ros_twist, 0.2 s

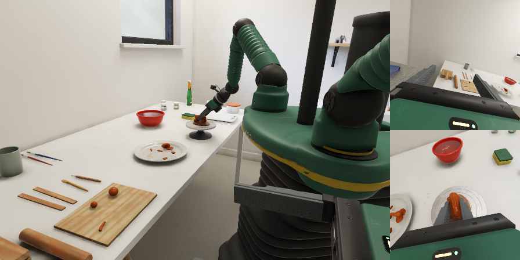R 222 -709 116, 54 -42 -73, -62 -79 0, 27. L 406 458 323, 82 -56 -7, -56 -83 7, 110. Base. Camera 477 659 496, -15 -94 -31, -99 15 2

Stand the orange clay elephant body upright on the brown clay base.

right_twist: {linear: {x: 0.005, y: -0.002, z: -0.019}, angular: {x: 0.00, y: 0.01, z: 0.00}}
right_gripper: {position: 0.025}
left_twist: {linear: {x: 0.000, y: 0.000, z: 0.000}, angular: {x: 0.00, y: 0.00, z: 0.00}}
left_gripper: {position: 0.110}
cmd_vel: {linear: {x: 0.000, y: 0.000}, angular: {z: 0.00}}
